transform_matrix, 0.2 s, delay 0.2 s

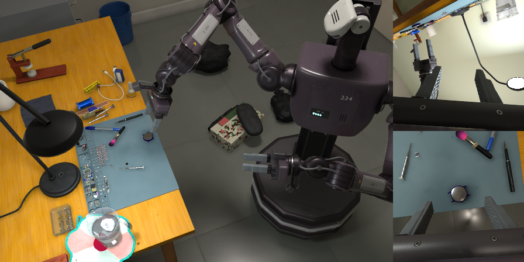R 349 -596 89, 25 -32 -91, -80 -61 0, 80. L 446 -224 121, 20 -98 0, 88 19 43, 52. Camera 1102 -105 1065, -59 -25 -77, -33 94 -5
right matrix: 0.553 -0.796 0.247 0.349 -0.728 -0.606 -0.322 -0.596 0.406 -0.002 -0.914 0.089; gripper: 0.080
left matrix: 0.421 0.884 0.203 0.446 0.083 0.185 -0.979 -0.224 -0.903 0.429 0.005 0.121; gripper: 0.052

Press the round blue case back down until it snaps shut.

right matrix: 0.546 -0.799 0.252 0.349 -0.725 -0.601 -0.336 -0.595 0.420 0.001 -0.908 0.091
left matrix: 0.420 0.884 0.203 0.446 0.083 0.185 -0.979 -0.224 -0.904 0.429 0.004 0.121
